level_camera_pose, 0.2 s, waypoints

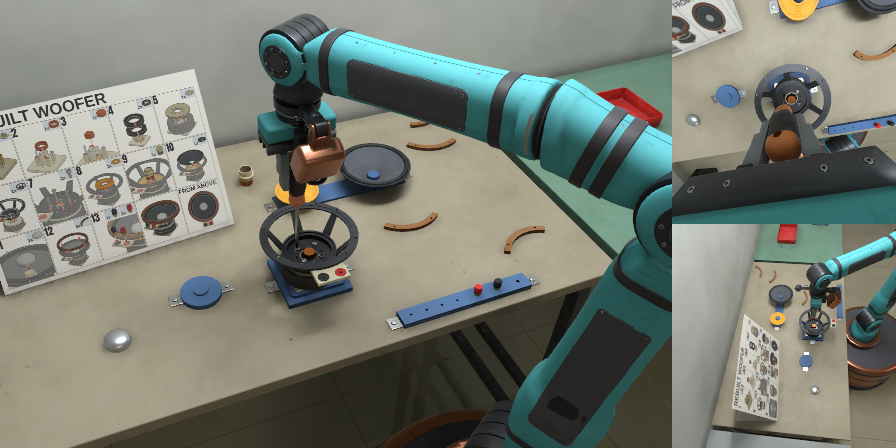R -43 682 883, -1 100 0, 91 1 41, 33. Camera 901, 2 66 75, 100 -3 0
R489670471499600500591501541033

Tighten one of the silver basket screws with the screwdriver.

R489671471499600500599501488023
